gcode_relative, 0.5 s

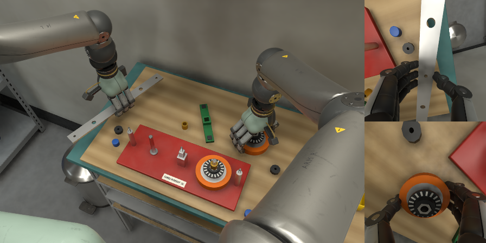R 607 -336 31, 1 0 -100, -49 87 0, 92, tips 0 -56 145, 23 48 146, 0 53 146, -23 48 146. L 652 96 71, -1 0 -100, 59 81 0, 26, tips 0 23 145, 23 -20 147, 0 -20 146, -23 -20 146. Base. Camera 80 -229 838, 57 12 -82, 16 -99 -4

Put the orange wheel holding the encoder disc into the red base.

T1 G91 G1 X-2.7 Y9.0 Z42.3 A0.1 B-0.1 C1.2 S76.8
T2 G91 G1 X0.3 Y-0.3 Z-0.1 A0.0 B0.0 C0.0 S11.2
